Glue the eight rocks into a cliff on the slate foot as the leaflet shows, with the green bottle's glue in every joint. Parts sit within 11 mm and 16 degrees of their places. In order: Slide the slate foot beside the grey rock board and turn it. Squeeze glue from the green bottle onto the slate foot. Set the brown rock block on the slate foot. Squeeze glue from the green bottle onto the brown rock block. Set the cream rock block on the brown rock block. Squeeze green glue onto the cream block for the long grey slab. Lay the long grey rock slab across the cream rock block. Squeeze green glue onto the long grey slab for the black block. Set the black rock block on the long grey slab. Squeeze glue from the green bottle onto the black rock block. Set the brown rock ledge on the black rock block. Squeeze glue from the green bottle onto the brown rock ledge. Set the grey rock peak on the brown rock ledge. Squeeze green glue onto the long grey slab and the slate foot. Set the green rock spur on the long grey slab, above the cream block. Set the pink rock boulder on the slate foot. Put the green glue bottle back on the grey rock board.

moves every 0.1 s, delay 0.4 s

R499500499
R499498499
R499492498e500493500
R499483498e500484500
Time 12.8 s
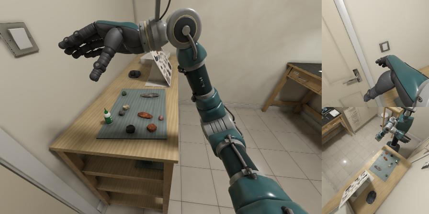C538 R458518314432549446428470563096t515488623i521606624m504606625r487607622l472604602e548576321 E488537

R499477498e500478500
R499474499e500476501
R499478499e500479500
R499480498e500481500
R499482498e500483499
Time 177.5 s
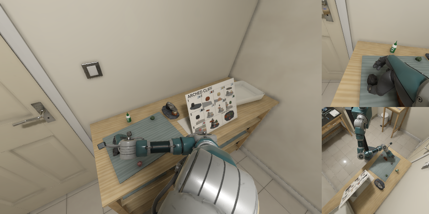C541 R436653338453588497482494598057t515511624i524583626m506583625r490540566l479539559e547615319 E443541

R500504498
R500505498
R500505499t500504500i500496500m500496500
R501505499t500505500i500498500m500498500
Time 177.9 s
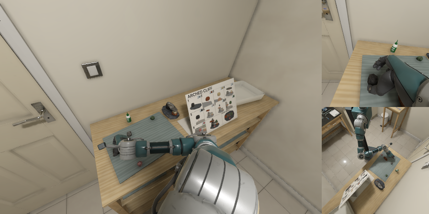C541 R435655338453588497482493598057t515511624i524583626m506583625r490540566l479539559e546616319 E443541

R501505499t500501500i500499500m500499500
R500505499t500502500i500498500m500499500
R500504499t501509499i499494499m500495499r500500498l500500499
R500504498t500501500i500499500m500499500r499500500l500500501
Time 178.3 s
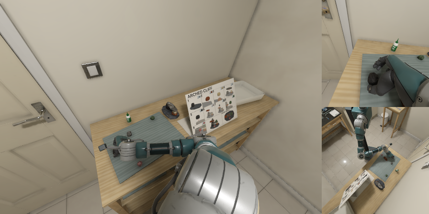C541 R435657338453588497482494598055t515512624i524582626m506582625r490540566l479539559e546617318 E443541

R501504498m500500501l500500501
Rr500500501l500500501
Rt500498500
Rt500501500i500497500m500498500
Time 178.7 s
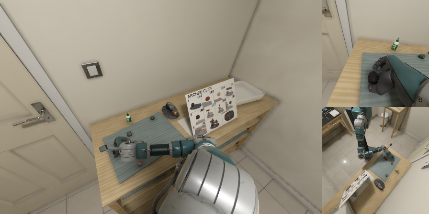C541 R435660338453588497482494598047t515516624i524578626m506579625r490540566l479539559e546617317 E443541

Rt500505500i500494500m500494500
R500500499
Rt500505500i500494500m500494500
Rt500499500i500494499m500499499
Ri500494499
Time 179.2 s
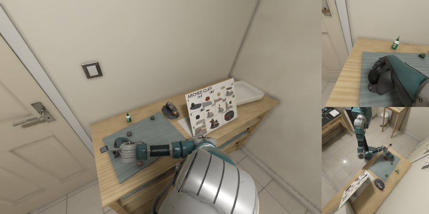C541 R435661338453588497482493598048t515515624i524578626m506579626r490540566l479539560e547618316 E443541

Rt500502499i500498499m500497499
Rt501512498i499496499m499494499r500500498l500500498
Rt501520496i499493499m499491498r500500497l501500497
Rt501522495i499491498m499490497
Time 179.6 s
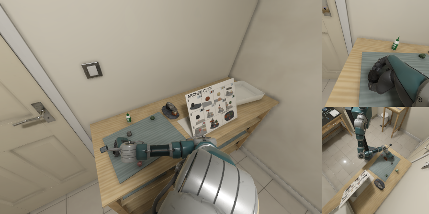C541 R435661338453588497482493598039t515519624i524571626m507575626r490540566l479539560e547618316 E443541

Rt501520496r500500497l501501497
Ri499490498m500489497r500500497
Rl501500498
Rr500500497l500500498
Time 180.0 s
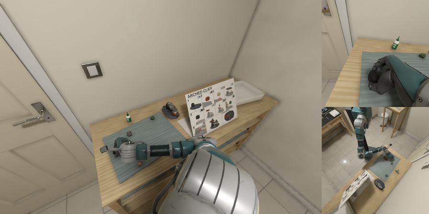C541 R435661338453588497482493598037t515520624i524570625m506573625r490540565l479539558e547618316 E443541

hold
R500499499i498491498r500501497l500500498
R500488499e500495507
R501475501500501500500r500501498l500501498e500491511
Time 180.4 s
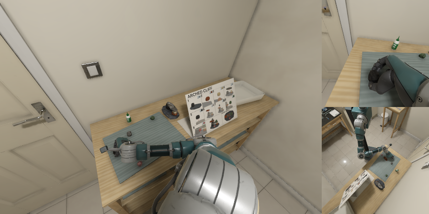C541 R435661338453588497482493598035t515520624i524569625m506573625r490540561l479540555e547618316 E443541

R512473514500507500500e507487511
R527478530500513500500e516482509
R538483541500517500500r499501499l500501499e522479508
R541486545500518500500e523478507
R541488546501518500500e520479506
